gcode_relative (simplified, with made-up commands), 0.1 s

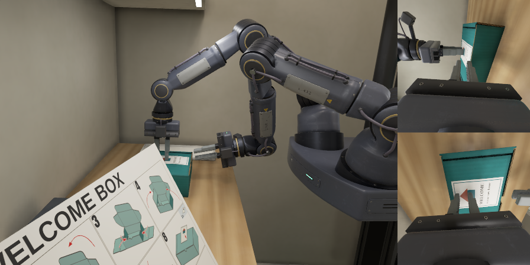R 603 -136 884, 1 0 -100, -100 9 -1, 19. L 483 -125 895, 97 -10 -22, -22 2 -98, 13. Base. Camera 559 813 1222, -8 -96 -26, -100 7 4

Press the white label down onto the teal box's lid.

T1 G91 G1 X-0.7 Y0.2 Z6.8 A0.0 B0.0 C0.0 S19.9
T2 G91 G1 X-5.1 Y0.1 Z6.8 A0.6 B2.9 C0.0 S40.1
